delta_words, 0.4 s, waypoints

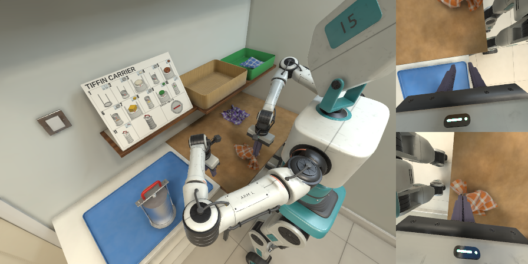R 285 803 660, 0 100 0, -71 0 71, 2. L 22 745 512, 17 97 17, 71 0 -71, 40. Base. Camera 900, -3 69 73, 100 5 0

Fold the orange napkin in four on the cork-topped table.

R left 2 down 7 near 1 tipaway 0 close 2 L right 0
